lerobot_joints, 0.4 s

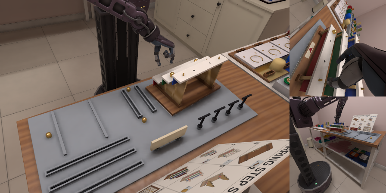R joints 123 43 -134 116 93 -19 -16, 497 -77 946, 37 -2 -93, 19 98 5, 25, tips 12 14 104, 13 65 105, 6 36 63, -8 34 56, -18 33 50. Torso joints 599. Base. Camera 985 -501 1399, -57 40 -72, 51 86 8
{"j1.pos": 123.0, "j2.pos": 43.2, "j3.pos": -133.8, "j4.pos": 115.6, "j5.pos": 92.6, "j6.pos": -19.0, "j7.pos": -16.1, "grip.pos": 31, "thumb_x.pos": 12.5, "thumb_y.pos": 13.6, "thumb_z.pos": 104.3, "index_x.pos": 12.8, "index_y.pos": 65.5, "index_z.pos": 105.0, "middle_x.pos": 5.6, "middle_y.pos": 36.3, "middle_z.pos": 62.6, "ring_x.pos": -8.3, "ring_y.pos": 34.2, "ring_z.pos": 55.6, "little_x.pos": -18.0, "little_y.pos": 32.6, "little_z.pos": 49.8, "t1.pos": 599.2, "forward.pos": 0.0, "left.pos": 0.0, "turn_left.pos": 0.0}

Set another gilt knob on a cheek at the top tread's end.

{"j1.pos": 114.8, "j2.pos": 55.4, "j3.pos": -125.0, "j4.pos": 122.8, "j5.pos": 66.1, "j6.pos": -33.2, "j7.pos": 14.6, "grip.pos": 31, "thumb_x.pos": 12.6, "thumb_y.pos": 13.4, "thumb_z.pos": 104.3, "index_x.pos": 12.4, "index_y.pos": 65.5, "index_z.pos": 105.3, "middle_x.pos": 5.7, "middle_y.pos": 36.3, "middle_z.pos": 62.7, "ring_x.pos": -8.3, "ring_y.pos": 34.2, "ring_z.pos": 55.8, "little_x.pos": -18.1, "little_y.pos": 32.7, "little_z.pos": 50.5, "t1.pos": 599.2, "forward.pos": 0.0, "left.pos": 0.0, "turn_left.pos": 0.0}
